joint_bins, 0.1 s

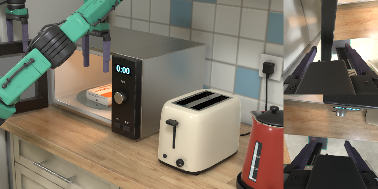R joints 149 37 -132 63 -51 110 -164, 441 -226 221, 0 0 -100, 0 -100 0, 80. L joints -25 146 61 88 140 -105 48, 419 167 221, 0 0 -100, 0 -100 0, 80. Torso joints 703. Camera -535 -1293 604, 71 63 -31, 67 -74 3

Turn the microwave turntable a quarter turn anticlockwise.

128 128 128 127 128 128 128 127 128 128 128 127 128 128 128 255 128
